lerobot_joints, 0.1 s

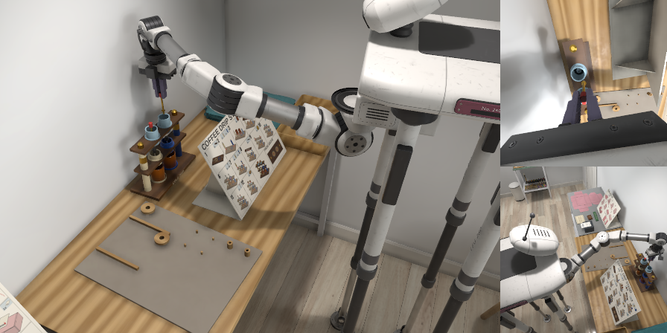R joints -21 109 92 59 72 99 57, 866 -104 340, -1 0 -100, -100 9 1, 12. Torso joints 685. Base. Camera 229 1088 1126, 20 -74 -64, -96 -28 1
{"j1.pos": -21.4, "j2.pos": 109.0, "j3.pos": 91.6, "j4.pos": 58.9, "j5.pos": 72.2, "j6.pos": 98.8, "j7.pos": 56.7, "grip.pos": 10, "t1.pos": 684.6, "forward.pos": 0.0, "left.pos": 0.0, "turn_left.pos": 0.0}

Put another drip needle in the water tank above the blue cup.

{"j1.pos": -18.2, "j2.pos": 108.3, "j3.pos": 92.5, "j4.pos": 55.3, "j5.pos": 73.2, "j6.pos": 98.5, "j7.pos": 57.3, "grip.pos": 0, "t1.pos": 684.6, "forward.pos": -0.1, "left.pos": 0.2, "turn_left.pos": 0.0}
